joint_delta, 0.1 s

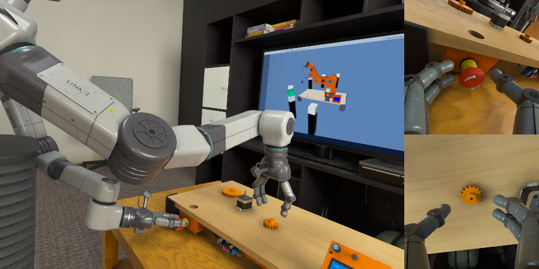R joints 76 32 -35 69 46 -94 -75, 808 -403 146, 8 2 -100, 0 100 2, 62, tips 0 -40 146, 12 39 146, -12 39 146. L joints 43 -6 -68 77 116 56 14, 621 -194 41, 95 -20 -24, -11 -94 33, 52, tips 0 35 145, 12 -34 147, -12 -34 147. Torso joints 22. Camera 245 -847 447, 56 81 -16, 83 -56 6

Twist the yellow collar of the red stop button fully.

R499500500498500502499501t500500500i500500500m500500500 L500499501497500497505498t500498500i500502500m500502500
